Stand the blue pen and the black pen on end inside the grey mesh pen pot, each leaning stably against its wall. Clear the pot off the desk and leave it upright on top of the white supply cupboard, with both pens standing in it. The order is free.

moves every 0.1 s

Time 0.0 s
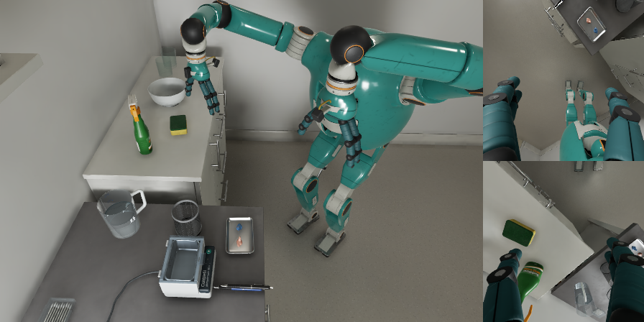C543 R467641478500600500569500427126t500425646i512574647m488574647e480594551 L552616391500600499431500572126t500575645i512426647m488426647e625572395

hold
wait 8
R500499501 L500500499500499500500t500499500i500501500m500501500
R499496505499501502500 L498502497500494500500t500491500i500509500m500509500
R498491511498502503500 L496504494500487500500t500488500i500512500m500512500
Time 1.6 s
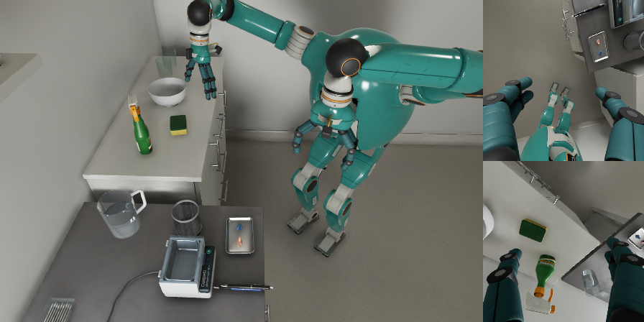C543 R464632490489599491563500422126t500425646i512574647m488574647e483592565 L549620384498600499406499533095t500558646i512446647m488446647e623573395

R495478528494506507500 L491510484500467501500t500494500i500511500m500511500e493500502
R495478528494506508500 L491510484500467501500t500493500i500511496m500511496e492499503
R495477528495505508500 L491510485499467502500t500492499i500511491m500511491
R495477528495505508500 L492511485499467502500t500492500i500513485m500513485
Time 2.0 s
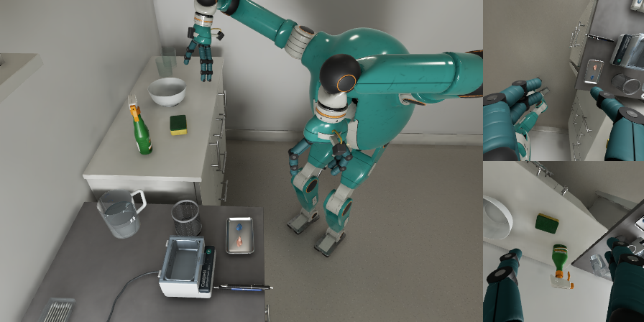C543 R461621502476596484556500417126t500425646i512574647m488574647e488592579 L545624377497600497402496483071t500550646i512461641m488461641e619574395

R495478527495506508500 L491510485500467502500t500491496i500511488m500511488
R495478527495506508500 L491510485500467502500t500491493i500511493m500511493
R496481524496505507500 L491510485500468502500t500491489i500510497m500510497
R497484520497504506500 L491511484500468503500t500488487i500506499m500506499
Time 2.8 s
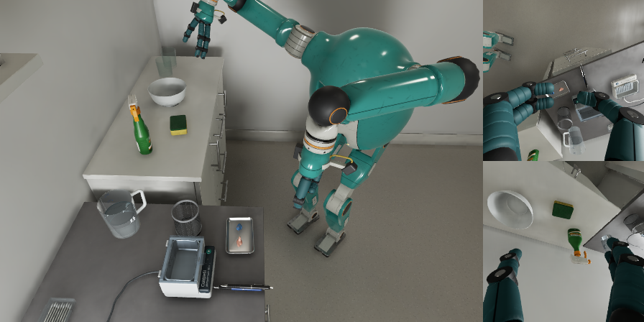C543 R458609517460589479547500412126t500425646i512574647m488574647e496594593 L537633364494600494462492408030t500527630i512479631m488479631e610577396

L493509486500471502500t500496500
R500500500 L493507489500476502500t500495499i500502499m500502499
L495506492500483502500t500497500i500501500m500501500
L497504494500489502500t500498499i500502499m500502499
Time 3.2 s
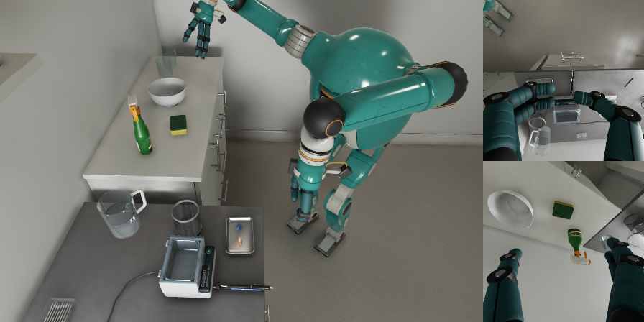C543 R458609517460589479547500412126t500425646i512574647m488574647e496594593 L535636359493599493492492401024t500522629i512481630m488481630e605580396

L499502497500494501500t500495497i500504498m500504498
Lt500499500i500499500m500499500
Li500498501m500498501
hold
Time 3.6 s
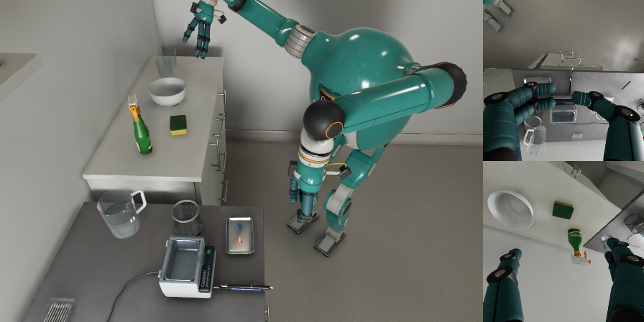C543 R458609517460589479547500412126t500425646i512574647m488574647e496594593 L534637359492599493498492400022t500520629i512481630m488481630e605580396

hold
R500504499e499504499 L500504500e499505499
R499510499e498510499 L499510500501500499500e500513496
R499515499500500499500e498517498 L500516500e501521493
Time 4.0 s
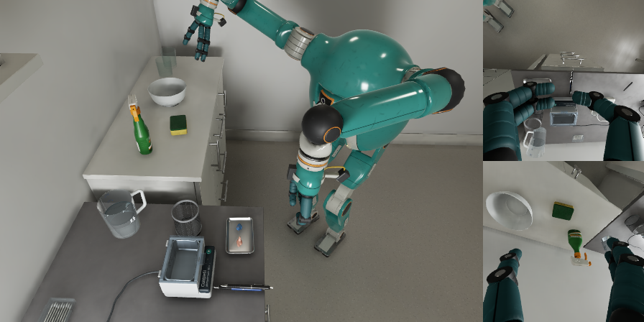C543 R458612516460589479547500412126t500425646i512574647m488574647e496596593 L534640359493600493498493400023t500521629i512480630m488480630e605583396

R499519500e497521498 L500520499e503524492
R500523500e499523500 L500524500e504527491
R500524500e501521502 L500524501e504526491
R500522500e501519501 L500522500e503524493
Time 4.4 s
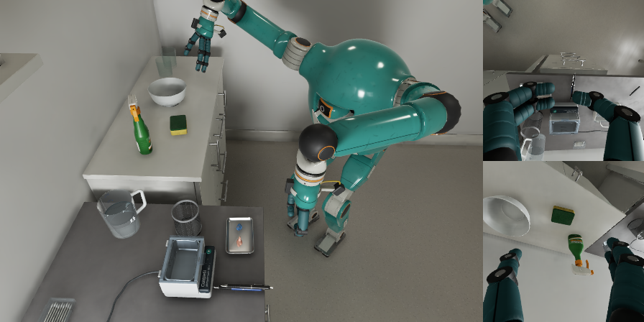C543 R458622516461589479547500412126t500425646i512574647m488574647e496605593 L534649358493600493497493400023t500521629i512480630m488480630e606594392

R500519500e501518500 L500519500e502522494
R500519500e500519500 L500519500e502523495
R500519500e500518500 L500519500e502523495
R500520500e501518501 L500520500e502523494
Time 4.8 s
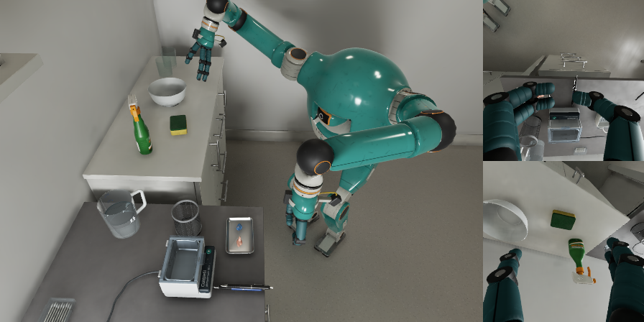C543 R458632516461590479547500412126t500425646i512574647m488574647e496613593 L534659358493600493498493400023t500521629i512480630m488480630e607605389

R500520500e501517501 L500519500e502522495
R500518500e501516500 L500518500e501521495
R500518500e502516500 L500518500e501521495
R500520500e503516502 L500520500e501524494
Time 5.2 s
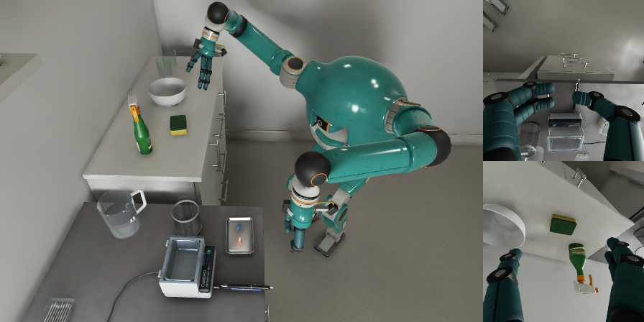C543 R458640516461589479547500412126t500425646i512574647m488574647e497621593 L534668358493600493497493400023t500521629i512480630m488480630e608614387

R500520500e503516501 L500520500e501524494
R500520500e504515502 L500521500e502525494
R500520500e505514502 L500520500e501524494
R500520500e506513502 L500520500e501524494
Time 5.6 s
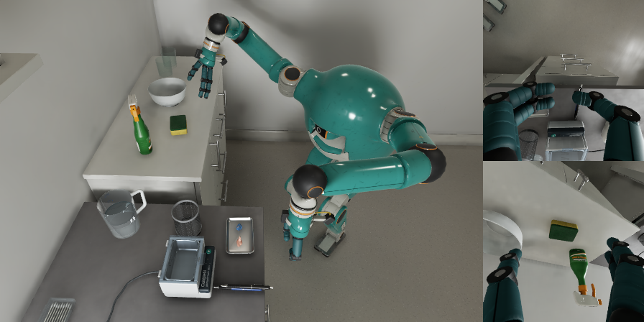C543 R458649516461590479547500412126t500425646i512574647m488574647e498627594 L534677358493600493498493400023t500521629i512480630m488480630e609625384

R500519500e506513502 L500519500e501525494
R500519500e508512502 L500519500e502526493
R501519501e510511502 L500519500e501528492
R501516501500500501500e511510501 L500516500e501527493
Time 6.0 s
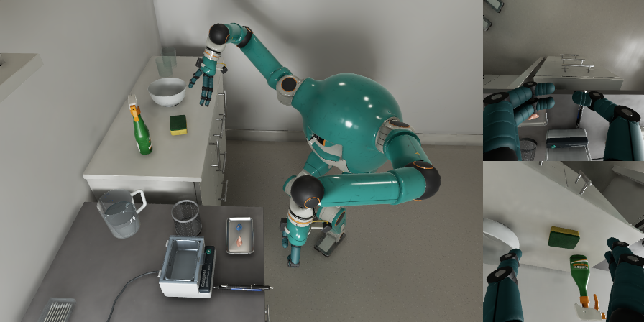C543 R458657517460589479547500412126t500425646i512574647m488574647e502632595 L534685358493600493498493400023t500521629i512480630m488480630e609636381

R501511501e511507500 L501510500e501524494
Re512498500 L500503501500501501500e501516495
Le501506498
L500500500500500500500
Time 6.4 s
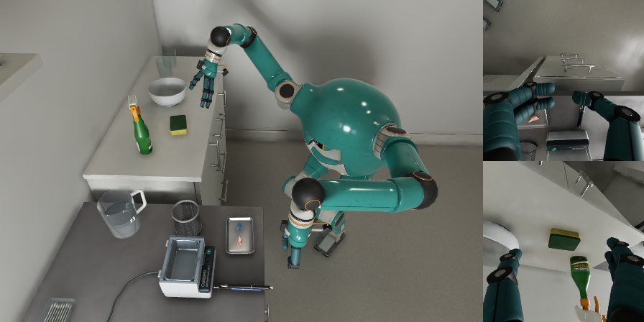C543 R458659517460589479547500412126t500425646i512574647m488574647e506633595 L534686358492599493497493400023t500521629i512480630m488480630e610643379

hold
hold
hold
hold
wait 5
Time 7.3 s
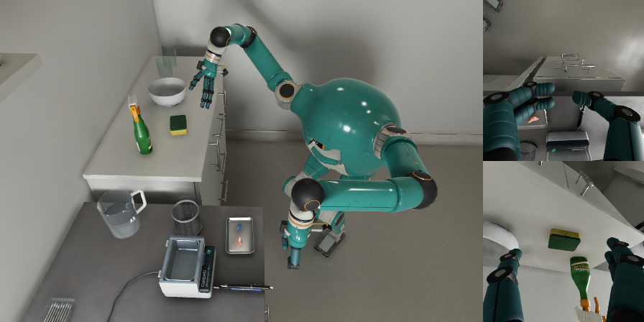C543 R458659517460589479547500412126t500425646i512574647m488574647e506633595 L534687358492599493497493400023t500521629i512480630m488480630e610643379

L492504494
L483508486
L475513480
L471516477499500501500
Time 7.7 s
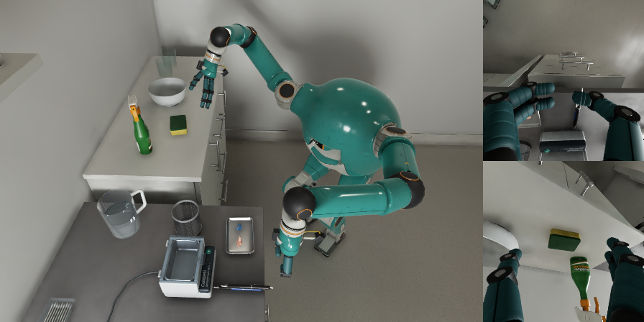C543 R458659517460589479547500412126t500425646i512574647m488574647e506633595 L528690353493600494497493400023t500521629i512480630m488480630e601646381

L471518477
L475518480
L482515485
L488510490
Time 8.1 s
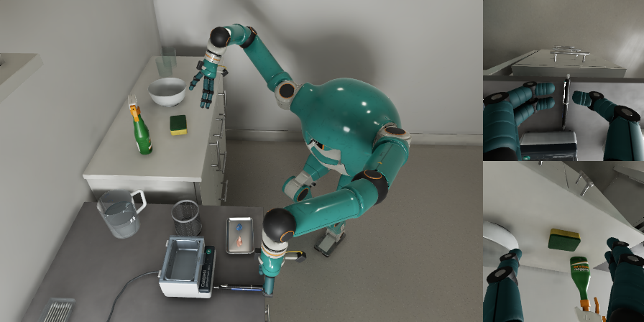C543 R458659517460589479547500412126t500425646i512574647m488574647e506633595 L518696345492599493497493400023t500521629i512480630m488480630e584651389

L493505495
L497501498499499500500
L500500499
hold
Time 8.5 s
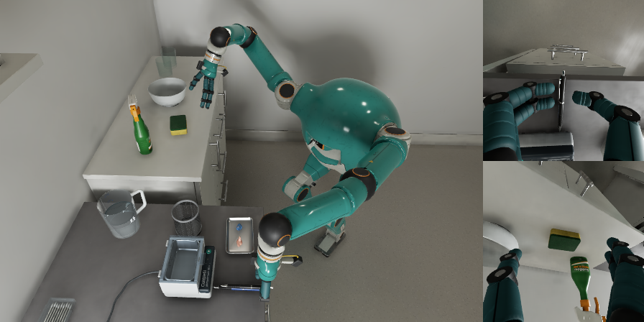C543 R458659517460589479547500412126t500425646i512574647m488574647e506633595 L516698343492599493498492400023t500521629i512480630m488480630e579653392

hold
hold
L500502500499500498500
L501504501498500496500
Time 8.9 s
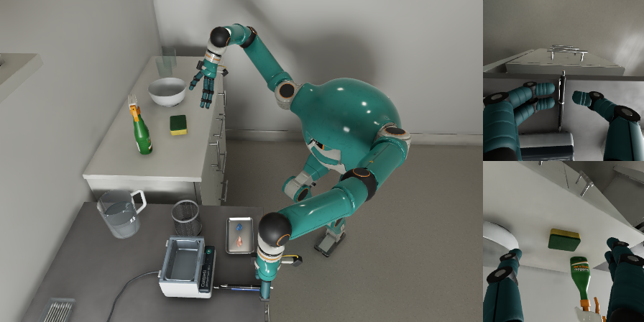C543 R458659517460589479547500412126t500425646i512574647m488574647e506633595 L516698343493599492498492400023t500521629i512480630m488480630e579653392

L500505502
L500505500
L501506500
L500506500
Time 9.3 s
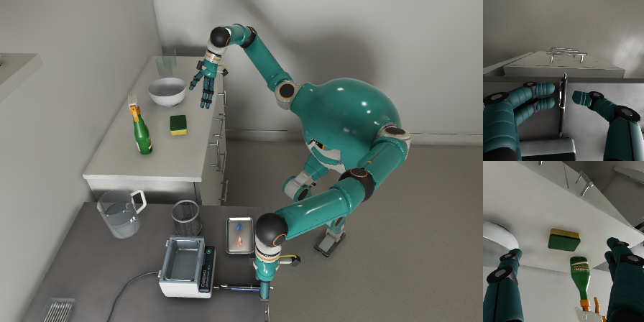C543 R458659517460589479547500412126t500425646i512574647m488574647e506633595 L516701344496599491498490400023t500521629i512480630m488480630e579654392

L500506500
L500506500
L500506500
L500506500
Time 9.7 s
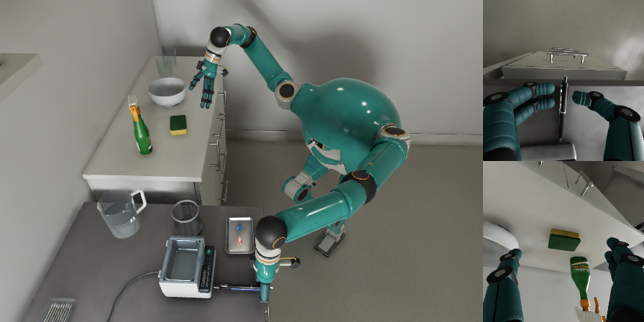C543 R458659517460589479547500412126t500425646i512574647m488574647e506633595 L516703344496599491498490400023t500521629i512480630m488480630e580655391

L500506500
L500505500
L500505500
L500506500
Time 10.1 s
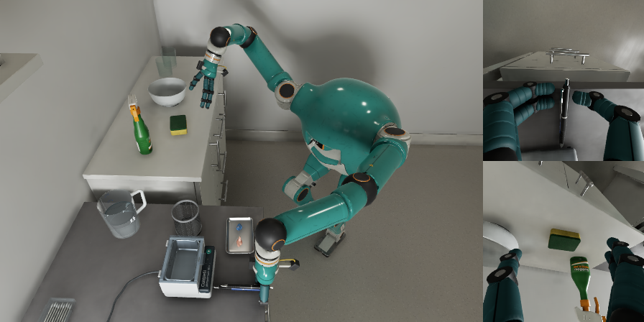C543 R458659517460589479547500412126t500425646i512574647m488574647e506633595 L516705344496599491498490400023t500521629i512480630m488480630e580656390

L500500500
hold
hold
hold
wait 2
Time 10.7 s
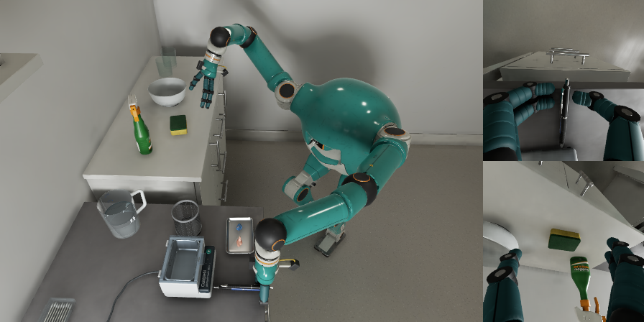C543 R458659517460589479547500412126t500425646i512574647m488574647e506633595 L516705344496599491498490400023t500521629i512480630m488480630e580656390

L500496499
L500493499
L500495500
hold
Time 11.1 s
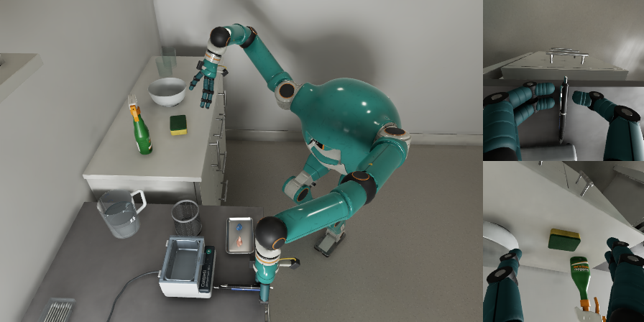C543 R458659517460589479547500412126t500425646i512574647m488574647e506633595 L516704343496599491498490400023t500521629i512480630m488480630e580655391

hold
L499500501t500496500i500504500m500504500
L498500501t500495500i500505500m500505500
Li500505500m500505500
L499500500t500497500i500505500m500505500
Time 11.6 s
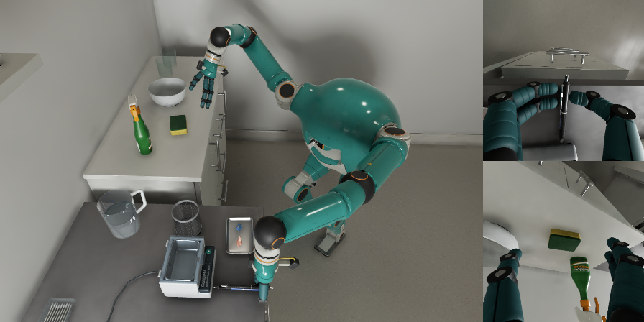C543 R458659517460589479547500412126t500425646i512574647m488574647e506633595 L516704344496599491498490400015t500516629i512484631m488484630e579655391

Lt500498500i500505500m500505500
Lt500497500i500505500m500505500
Lt500497500i500505500m500505500
Lt500501500i500501500m500501500
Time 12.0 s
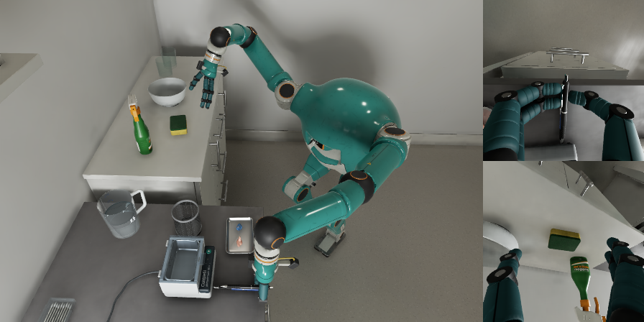C543 R458659517460589479547500412126t500425646i512574647m488574647e506633595 L516704344496599491498490400008t500515630i512489631m488489631e579655392

Lt500497497i500503498m500503498
L500500500t500492495i500505496m500505496
Lt500489493i500508495m500508495
Li500507496m500507496
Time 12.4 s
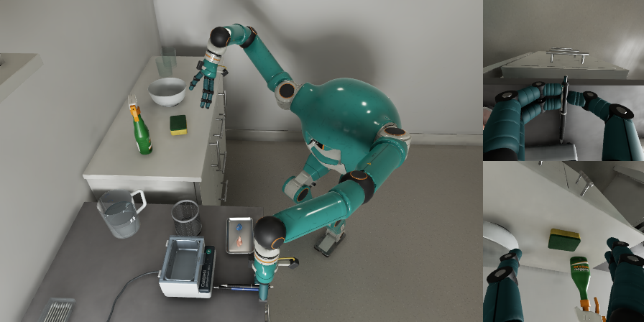C543 R458659517460589479547500412126t500425646i512574647m488574647e506633595 L516704344496599491498490400004t500512628i512491629m488491629e579655392

Lt500490495i500508497m500508497
hold
L500499500m500508496
L501496500
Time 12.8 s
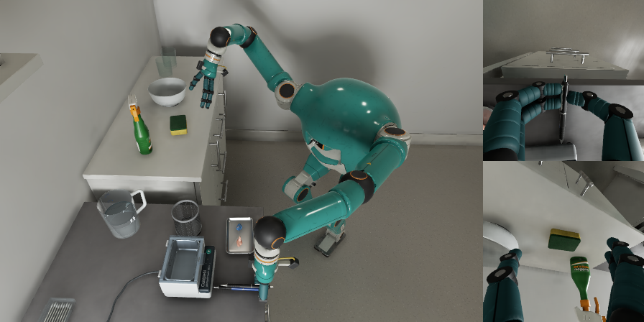C543 R458659517460589479547500412126t500425646i512574647m488574647e506633595 L516703344496599491498490400004t500512628i512491630m488491630e579655392

L503492500499500500500
L505486501497500501500
L506480502496503501500
L503472507494511502500
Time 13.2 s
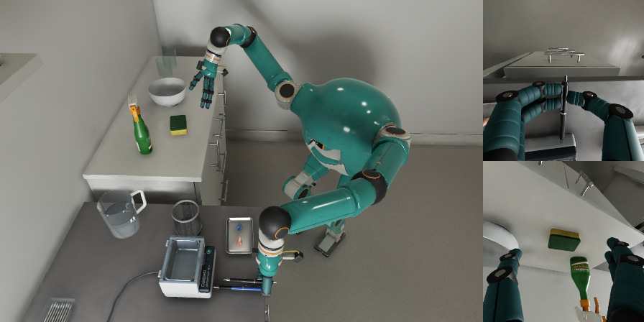C543 R458659517460589479547500412126t500425646i512574647m488574647e506633595 L517696344494599486494485401004t500512628i512491630m488491630e584651388

L498465514492519502500
L494461518490525502500
L491461520489528502500
L487465520488529502500
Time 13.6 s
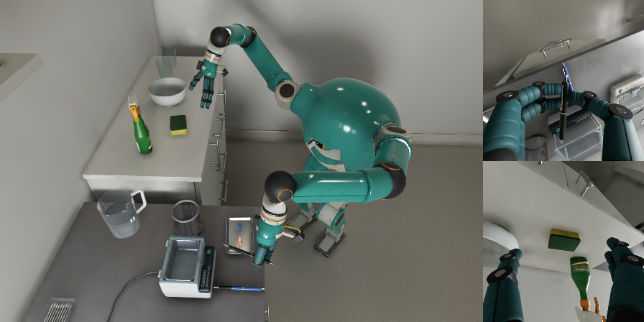C543 R458659517460589479547500412126t500425646i512574647m488574647e506633595 L514679352483595474458469414004t500512628i512491630m488491630e593642386

L485470520488529501500
L483475518487529501500
L480478518487529501500
L478481517487529501500
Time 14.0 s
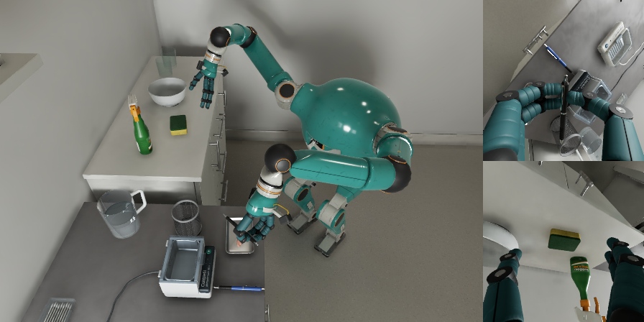C543 R458659517460589479547500412126t500425646i512574647m488574647e506633595 L507669359471590467430456443004t500512628i512491630m488491630e595637387

L477483517487529501500
L476484516486528502500
L475485516485528502500
L475487515485528502500
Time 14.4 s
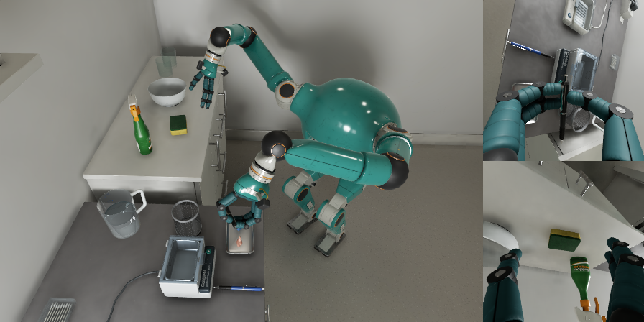C543 R458659517460589479547500412126t500425646i512574647m488574647e506633595 L494661367453581465415447494004t500512628i512491630m488491630e593636389

L474489515484528502500e497498503
L473490515484527503500
L472489516483527504500
L472490515483527504500
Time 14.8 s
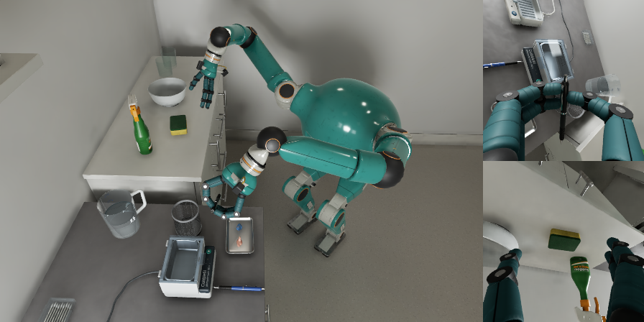C543 R458659517460589479547500412126t500425646i512574647m488574647e506633595 L483656373437571468422448536004t500512628i512491630m488491630e591636390

L472491515483526504500
L471490515482525505500i500509495
L471490515481525506500
L471491515481525507500
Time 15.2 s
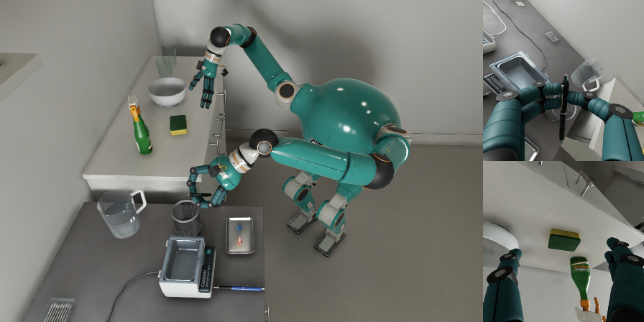C543 R458659517460589479547500412126t500425646i512574647m488574647e506633595 L470652380423559477447460575004t500512628i512491630m488491630e586639391

L471492515481524508500
L470493516480524509500
L471495517480523510500
L475498515482520510500
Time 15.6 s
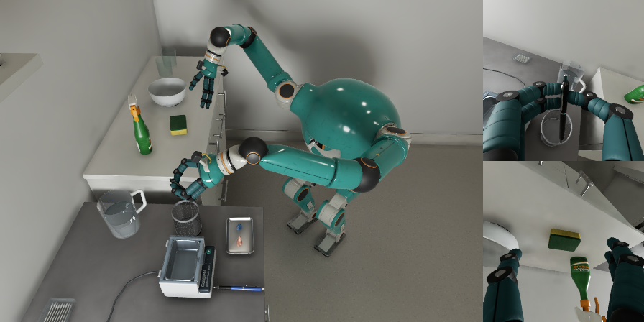C543 R458659517460589479547500412126t500425646i512574647m488574647e506633595 L455648388410542494486485598004t500512628i512491630m488491630e580645394

L479500514485516509500
L484502510489511507500
L489502507493508505500
L495501503496504503500
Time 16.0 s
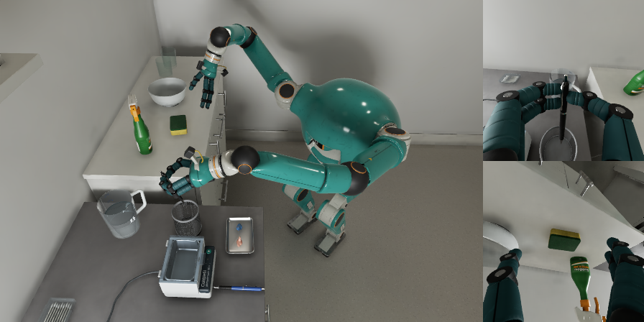C543 R458659517460589479547500412126t500425646i512574647m488574647e506633595 L449649392406534503503499600004t500512628i512491630m488491630e575651396

hold
hold
L502507498
L504516497
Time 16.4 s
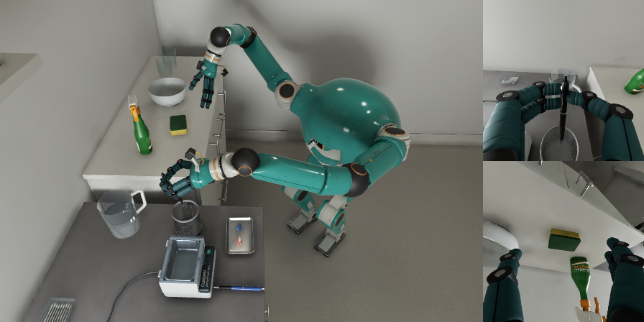C543 R458659517460589479547500412126t500425646i512574647m488574647e506633595 L449651392406534503503500600004t500512628i512491630m488491630e575652395

L505526495
L505532495
L505537495e508514489
L504539496500501499500
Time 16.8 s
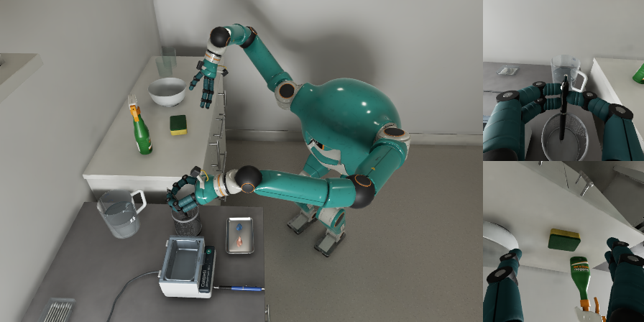C543 R458659517460589479547500412126t500425646i512574647m488574647e506633595 L452665390406534503503500600004t500512628i512491630m488491630e579657391

L503533497
L502526499
L501517499
L501510499
